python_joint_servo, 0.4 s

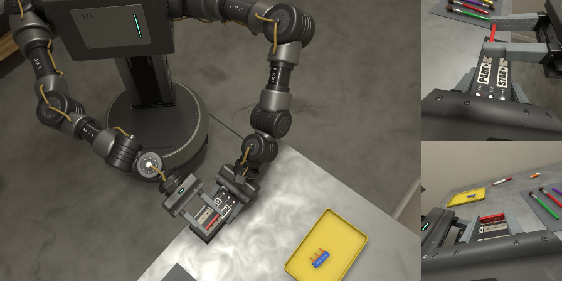R joints 81 -15 -77 45 -16 -18 -103, 744 259 78, 68 68 -27, 71 -70 0, 51. L joints -60 140 28 89 6 14 -71, 701 284 19, 56 -55 -62, -71 -71 0, 65. Torso joints 554. Camera 1009 271 1026, -46 0 -89, 7 100 -3
right.servo_j([1.410, -0.261, -1.338, 0.788, -0.286, -0.316, -1.805])
right.gripper.move(0.051)
left.servo_j([-1.042, 2.450, 0.482, 1.547, 0.097, 0.251, -1.236])
left.gripper.move(0.065)
torso.move(0.554)

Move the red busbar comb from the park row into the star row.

right.servo_j([1.377, -0.150, -1.340, 1.023, -0.297, -0.433, -1.776])
right.gripper.move(0.041)
left.servo_j([-1.038, 2.455, 0.477, 1.549, 0.086, 0.255, -1.232])
left.gripper.move(0.055)
